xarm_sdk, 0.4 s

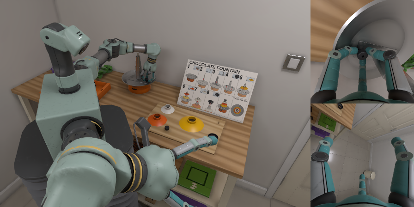R 258 -404 447, 80 19 -57, 46 -81 36, 142, tips 0 -82 147, 71 41 147, -71 41 147. L 461 598 91, -19 17 -97, -97 -16 17, 21, tips 0 18 146, 17 -11 145, -15 -7 145. Camera 103 -636 820, 26 76 -59, 95 -32 0
right.set_servo_cartesian([258.1, -403.7, 446.6, 147.6, -47.3, 54.4])
right.set_gripper_position(850)
right.move_thumb(0.0, -81.8, 146.7)
right.move_index(70.7, 40.7, 146.7)
right.move_middle(-70.7, 40.7, 146.7)
left.set_servo_cartesian([461.3, 598.2, 91.0, 170.3, 11.3, -82.5])
left.set_gripper_position(123)
left.move_thumb(0.0, 18.0, 145.9)
left.move_index(16.9, -10.8, 145.4)
left.move_middle(-15.3, -7.2, 145.3)

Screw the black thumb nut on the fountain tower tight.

right.set_servo_cartesian([258.4, -403.5, 446.5, 147.6, -47.3, 54.4])
left.set_servo_cartesian([461.9, 598.6, 91.3, 166.3, 6.1, -108.6])
left.set_gripper_position(28)
left.move_thumb(0.0, 4.1, 138.9)
left.move_index(2.9, 1.9, 136.3)
left.move_middle(2.3, 0.3, 135.5)
